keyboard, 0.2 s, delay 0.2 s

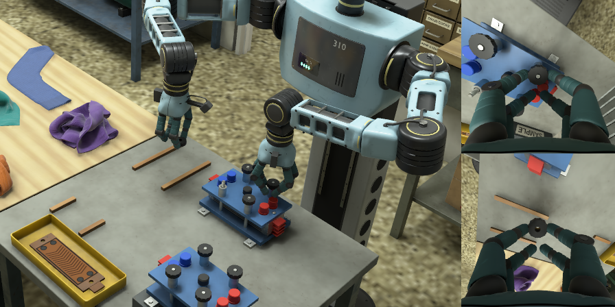R -51 979 1420, 0 100 1, -35 1 -94, 23, tips 18 -20 131, 19 19 131, -19 10 128, -19 -10 128. L 188 1015 1300, 1 100 0, 97 0 -24, 26, tips 19 21 131, 19 -21 132, -19 -11 129, -19 10 128. Base. Camera 1125, 5 58 81, 100 -9 0

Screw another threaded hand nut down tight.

R> x15 index 0 -2 -1 middle 0 -1 0 ring 0 1 0 L> d6 r1 w5 q26 z10 thumb 0 -2 0 index 0 1 1 middle 0 -3 1 ring 0 3 1
